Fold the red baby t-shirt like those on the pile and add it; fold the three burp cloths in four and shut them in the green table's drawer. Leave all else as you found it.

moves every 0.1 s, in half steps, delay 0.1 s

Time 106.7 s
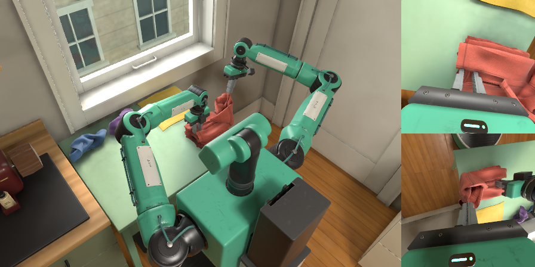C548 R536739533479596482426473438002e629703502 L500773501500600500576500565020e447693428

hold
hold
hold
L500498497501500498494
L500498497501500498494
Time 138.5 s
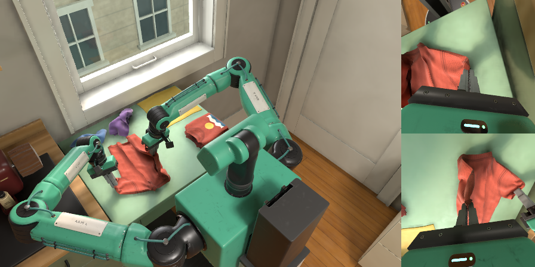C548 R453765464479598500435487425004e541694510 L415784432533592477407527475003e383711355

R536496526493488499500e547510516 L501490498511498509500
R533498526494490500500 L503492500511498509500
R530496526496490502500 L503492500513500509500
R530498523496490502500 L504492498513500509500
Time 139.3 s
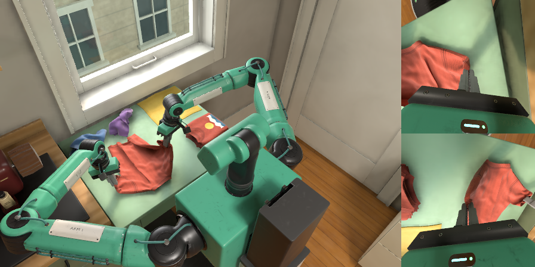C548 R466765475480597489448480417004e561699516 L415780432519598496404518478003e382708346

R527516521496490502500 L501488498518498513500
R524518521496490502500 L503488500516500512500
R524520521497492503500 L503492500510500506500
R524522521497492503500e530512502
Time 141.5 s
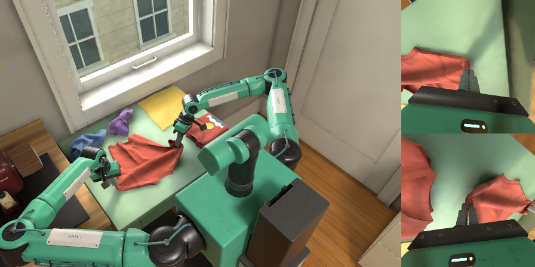C548 R477781487469592474465464413004e584714518 L415782434516598513404518480003e381710338

R504516501494498510500 L501512498504500495500
R504516501495496509500 L501512498504500495500
R503512500496496507500 L500508500504500495500
R501508498496498505500 L501506498503500497500
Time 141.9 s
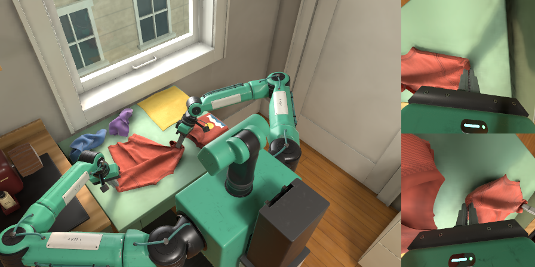C548 R477784488464588469470458414004e588718518 L415785434519597517405523480003e381713336

R501506498 L501502498
R501504498497500503510 L501500498501500498510
R500500497499500502509 L498498499
R500498494499500502519 L498498499500500500516
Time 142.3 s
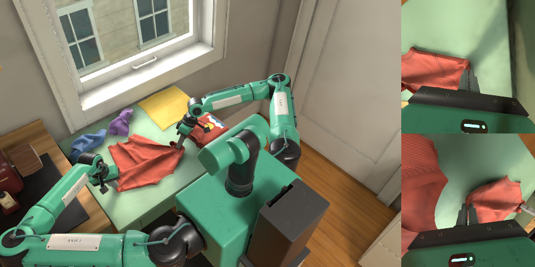C548 R477786488462587468472457414008e589719518 L415786434521596518405525481008e381714335

R498496493 L496496499
R499494492499500502514 L494494498500500500512
R499492492 L494494498
R500488494 L494492498
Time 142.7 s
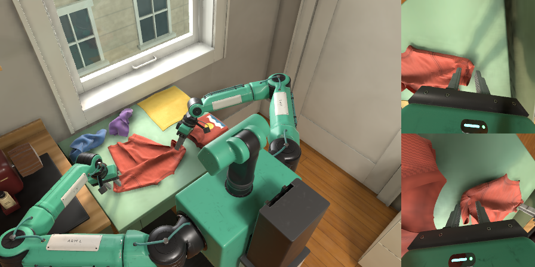C548 R477785487462587468472456415041e588719518 L414786434521596518405525481036e381714335

R500480500501500498500 L497484497500500503500e500486500
R505474504502502494500 L498476499497500503500
R508464509505504491500 L498466499495498506500
R511458515506506487500 L498460499493496508500
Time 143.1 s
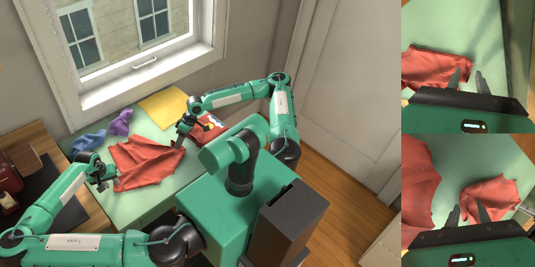C548 R477781487464588469470457414041e588717518 L413783433520596517405524480036e381711334

R510454516507506485500e489462501 L498452499491494508500
R508456518509508484500e479460500 L498452499491494508500
R504460517510508485500e476468500 L500458500492494509500
R500470513509508487500e476472500 L500468500493494508500
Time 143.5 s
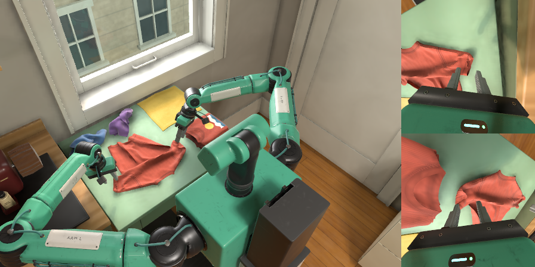C548 R479774490470592474463464414041e586710518 L412775433515598513405518476036e382706337

R494478513508510488500 L498476506495494506500
R487484512509510489500 L495482509496492505500
R478488513508510491500 L493484518496490505500
R473488513508510491500 L492486525498488506500
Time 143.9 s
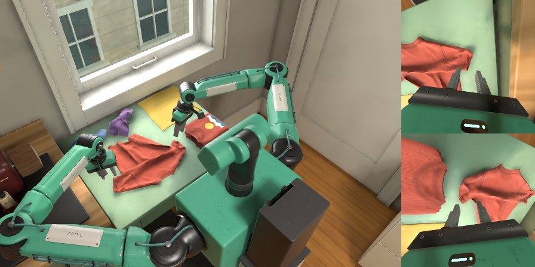C548 R477767494479596483453475415041e581704518 L411768435509599509405511470036e382702340

R466490515509512492500 L490488533499488507500
R460490516511514494500 L487488539500488506500
R452490516510514495500 L482488545500486506500
R446490517510514495500 L481488552500484506503e511484554
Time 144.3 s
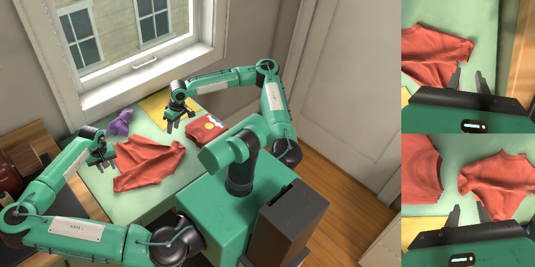C548 R470765497483598491445483419041e570701517 L409766442504600508408507461036e383700347

R442492518511516494500 L480490557502482507500
R435494520511518494500e419484483 L479490561502480507500
R429494521511518496500e418484479 L478492565502480507500
R425494520511518496500 L476494571503480508500
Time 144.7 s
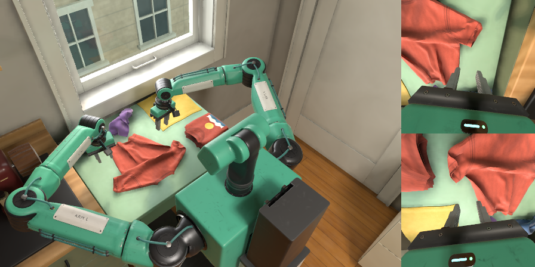C548 R457764502488599500434492425041e555697515 L404764454499600508414503449039e385697359

R419496520511518496500 L474496576506480508500
R422498517511518499500 L477496573505480507500
R452498509 L486496544503486505500
R486498504504502501500
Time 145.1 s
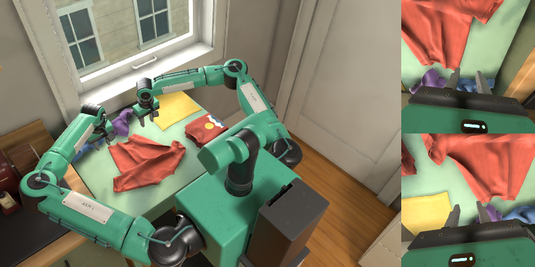C548 R439763506491599509425499434041e537696509 L398763470492599510423500437039e390697373

R503496500 L503496500
hold
L503502503500502500497
R506502502496500499500 L507514514497506497500
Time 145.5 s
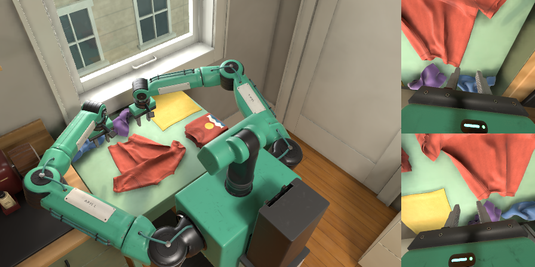C548 R438763506491599511424500435041e535696508 L397763472491599511424500435039e390697374

R510502506493500499497 L510524525492510493500
R512504510490500499500 L511528530491510492500
R513502509490500499500 L511526530492510493496
R513502506493500499500 L509526526494510495500
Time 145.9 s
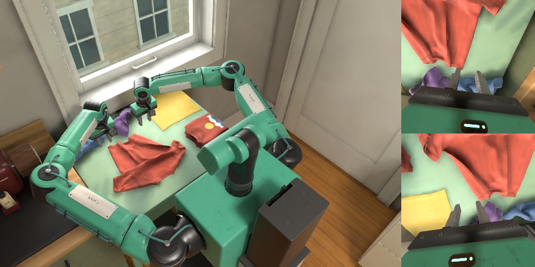C548 R439764508492599506424498435038e536698509 L399768477495600506420500440036e393701381

R510502506493500499500 L509524523495508496497
R512502508491500498500 L507524519495506496500
R512502508491500498496 L507524517494506498497
R512502508492500501500e505510504 L505524512
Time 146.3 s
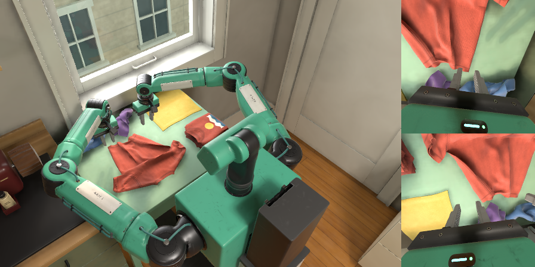C548 R441765510493600500424494435038e538700510 L400774483499600502417500445029e396705389

R510502506492500501500e503506503 L505520510500502500500
R507500504 L503518505
L503520503
L502520501500500500500
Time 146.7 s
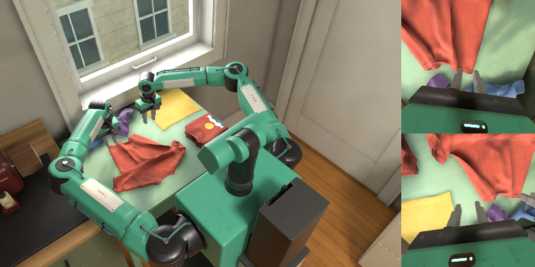C548 R443766512493600494424491436034e540701511 L401779485500600500416500446026e398708392

L502516501
L500514500
L501514498
L501508498
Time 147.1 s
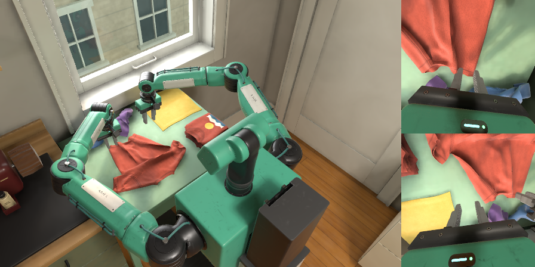C548 R443766512493600494424491436034e540701511 L401783486500600500416500446026e399711393

L501502498
hold
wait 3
R501498496
hold
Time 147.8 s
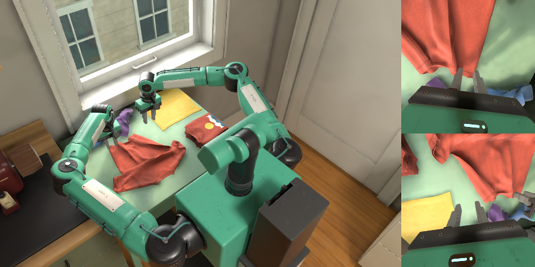C548 R443766512493600495424491436034e540701511 L401784486500600500416500446026e399711393

hold
hold
L501504498
L501510498
L503512500
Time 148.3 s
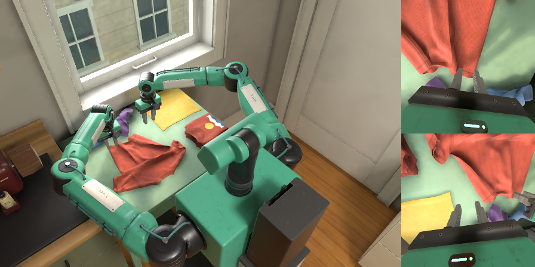C548 R443766511493600495424491436034e540701511 L401785486500600500416500446026e399712393

L503512500
L503512500
L500512500
hold
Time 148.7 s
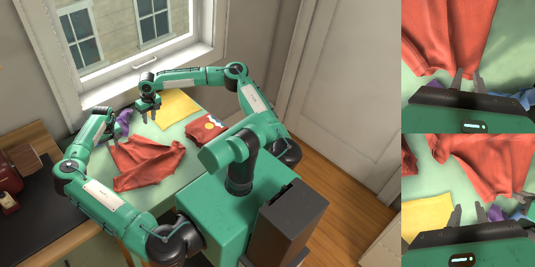C548 R443766511493600495424491436034e540701511 L401788486500600500416500446026e399713394

L501502498
hold
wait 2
L501500498500500500495
hold
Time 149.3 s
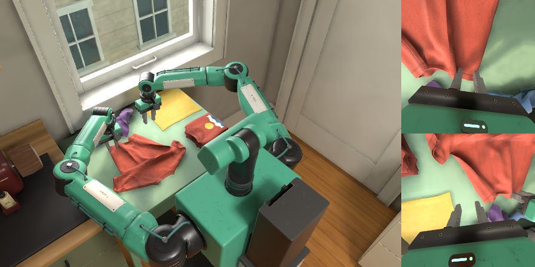C548 R443766511493600495424491436034e540701511 L401789486500600500416500446026e399714394

hold
hold
L503500500500500500495
hold
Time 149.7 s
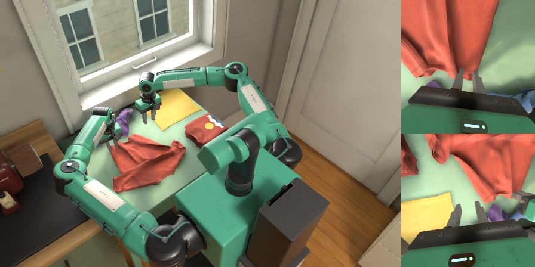C548 R443766511493600495424491436034e540701511 L401789486500600500416500446016e399714394

hold
L501500498500500500495
L504500498
L504500498500500500494
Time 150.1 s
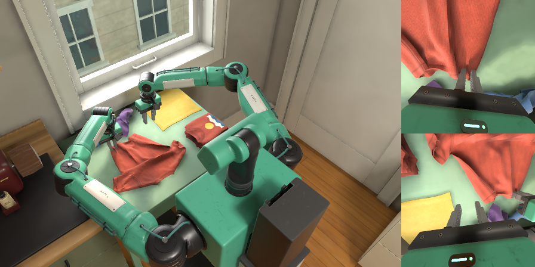C548 R443766511493600495424491436034e540701511 L402789486500600500416500446012e400714395

L503500500500500500494
hold
hold
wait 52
R494504495500494500500 L497490495501498498500
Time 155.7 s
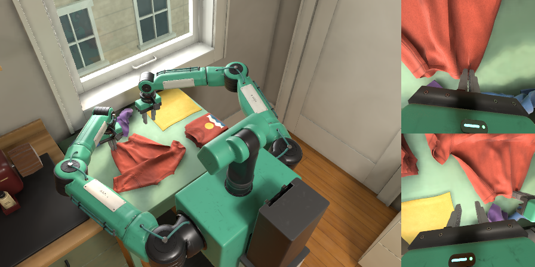C548 R443766511493600495424491436034e540701511 L402789487500600500416500446004e400714395

R486508488499488502500 L492480491503494497500
R485510484500486503500 L489476488504494495500
R487510484500486503500 L490478487505494494500
R487510484500486503500 L490482487505494494500
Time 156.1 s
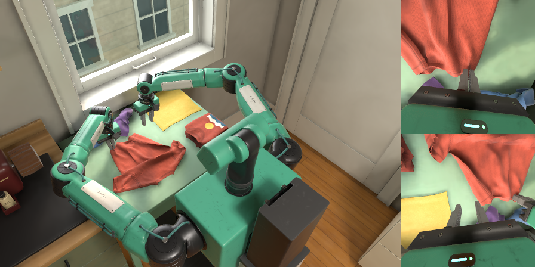C548 R441768510492600494429490431034e538702510 L400786485502600501417503444004e398713392

R486508485502486501500 L489488488504494495500
R486508485502486501500 L488494487504494495500
R485508484502486501500 L488496487505494494500
R483510486500486500500 L488498487505494494500
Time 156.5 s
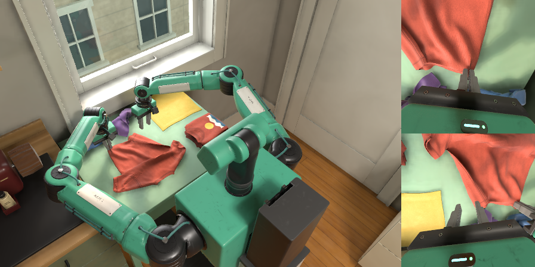C548 R438770507492599493436490423034e535704509 L398784483506600505420508440004e395712387

R482508484501486498500 L489498488505496494500e492506485
R482508484504484498500 L490498487505496491500e492502485
R480506483504484498500 L489498485505496491500e490510481
R479506485504486495500 L489498485507496492500e490514481
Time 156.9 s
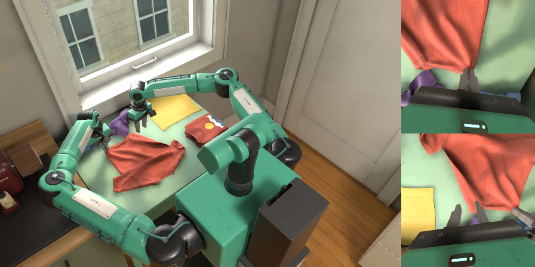C548 R433772503494600494446491417034e530706507 L395784480511599509423514438004e392713383

R477506483505484497500 L489500488507496492500e492512482
R479506485505484497500 L494498492
R481506489505486497500
R482508487505488497500
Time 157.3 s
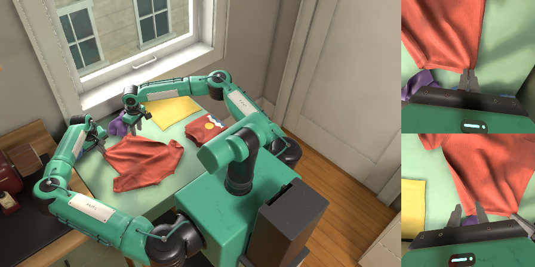C548 R428774500497600497456496411034e523706503 L392784478516598513425521437004e390714378

R485508490505492497500 L503498500500500500500
R489508491503494497500
R492510493501496498500
R497514495
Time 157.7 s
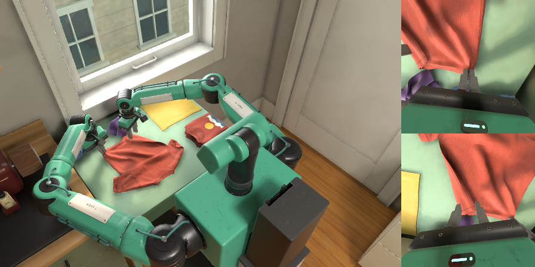C548 R424776498500600500462500407034e517707500 L393784478516598514425521437004e390714378

R500518497
R501522498
R500526497
R500530497
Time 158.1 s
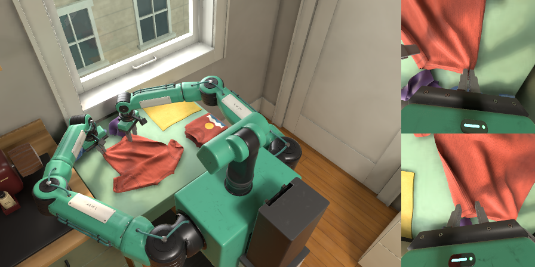C548 R424780497500600500463500407034e516710499 L393784478516598513425521437004e390714378

R501528498
R503516500e494506495
Re494498495
R501496498
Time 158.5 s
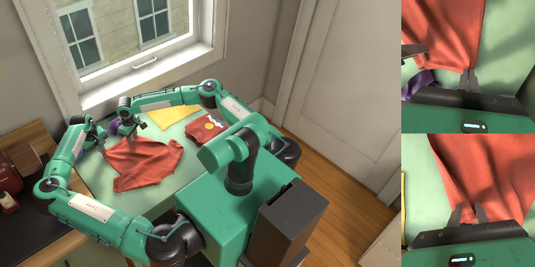C548 R423786497500600500463500407034e515712498 L393784478516598513425521437004e390715378

hold
hold
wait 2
R504498501
hold
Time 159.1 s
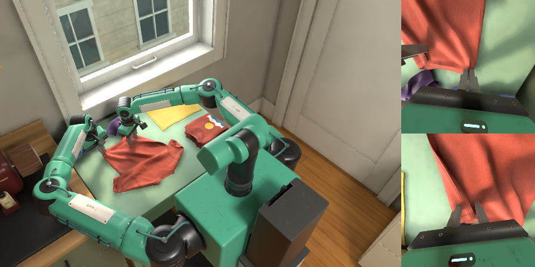C548 R423786497500600500463500407034e515712498 L393784478516598513425521437004e390715378

hold
hold
R501498498500498500489
hold
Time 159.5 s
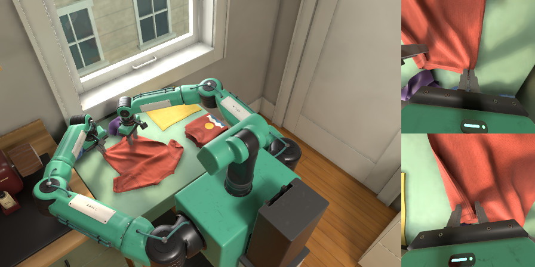C548 R424786497500600500463500407034e515712499 L393784478516598513425521437004e390715378

hold
hold
R503498500500500500490
hold
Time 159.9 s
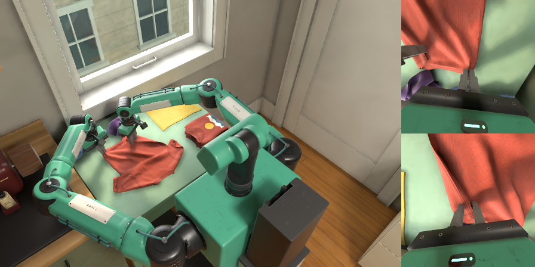C548 R423786497500600500463500407014e515712498 L393784478516598513425521437004e390715378

R503498500500500500497
hold
R503498497502500501495
R503498497502500501495
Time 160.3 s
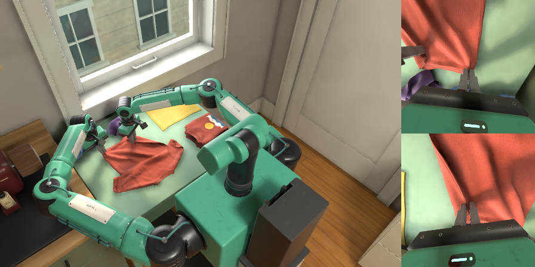C548 R423786497500600500463500407002e515712498 L393784478516598513425521437004e390715378

R503498500
hold
hold
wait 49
R504484501497504503500 L503496500
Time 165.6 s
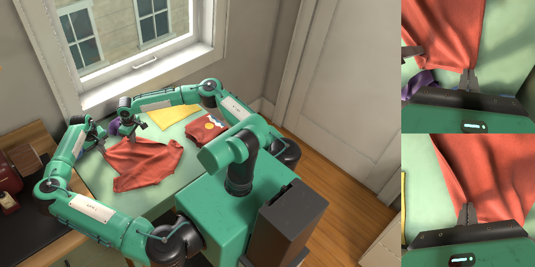C548 R424786497500600500463500407002e515712499 L393784478516598513425521437004e390715378

R506470505495508506500 L504496501
R509466508493508508500 L506494502
R512472508492508506500 L506496502
R513478509492510506500 L506496502
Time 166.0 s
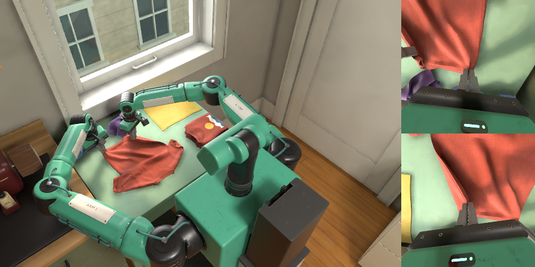C548 R425781499496600497459495409002e518710501 L393783478516598513425521437004e390715378

R514484512493512508500 L506498502
R515490513492512509500
R520496517491512508500 L504498501
R523500520488514508500 L506498502
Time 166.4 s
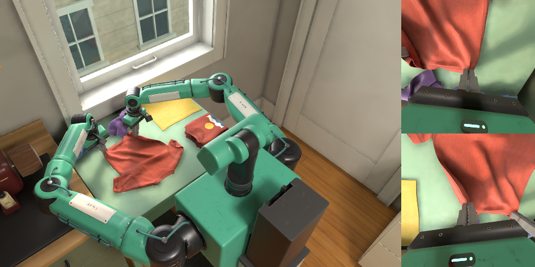C548 R427778501490599492452488413002e525710505 L394783479516598513425521437004e390715379

R524500524487516510500
R529500525487516510500 L504498501
R529500525487516510500e544512519 L504500501499500502500
R527502526487516510500 L504500501497500503500
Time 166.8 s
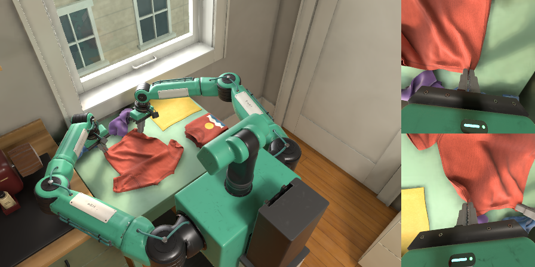C548 R433779507482597484443476421002e534713510 L395783480516598513425521437004e391715379

R526502525487514510500 L504502501497500503500
R524502521488514508500 L504502501497500503500
R521500518488512508500 L506502502497500503500
R517504514489510509500 L504502501499500504500
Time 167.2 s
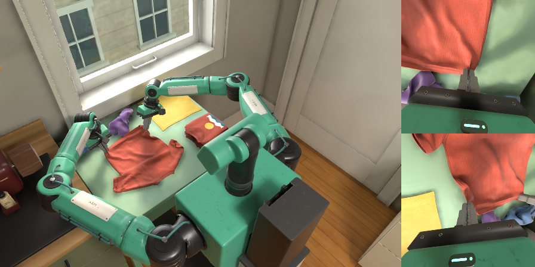C548 R438779512473594477437465431002e544716514 L395784480514598511425518436004e392715381

R514506515489508509500 L504504501498500506500
R511508512489508506500 L503504503496500505500
R511510512489508506500 L503506503496500505500
R511514509491506508500 L504506501496500505500
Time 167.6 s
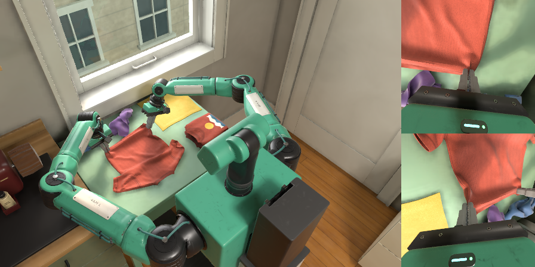C548 R440782515466590471435456438002e550720515 L396785481510599509424514436004e393714383

R511514509492506506500 L504506501495500506500
R509516505492504506500 L503506500495500506500
R505516504492504506500 L503506500496500505500
L503502500497500503500
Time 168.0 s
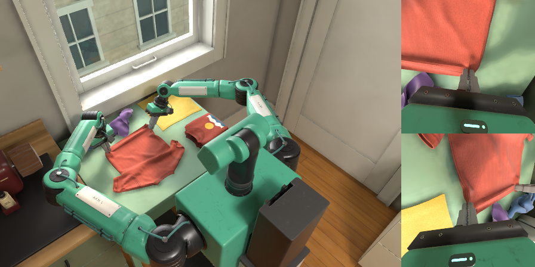C548 R442785517461586467435449444002e554725516 L396787482506600505424508436004e394714386

R503500500499500502500 L501500498
hold
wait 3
R500498497
hold
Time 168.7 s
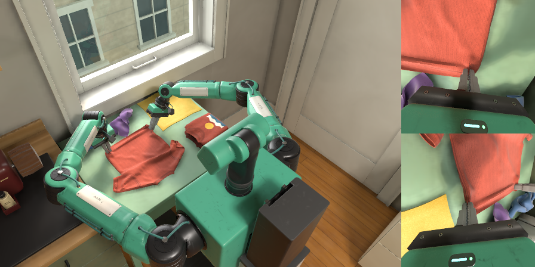C548 R442786517460585466436447445002e555727516 L397788482506600505424507436004e395714387

R500498497
hold
hold
hold
R504474495508502499500e503474503 L504474495506500505500
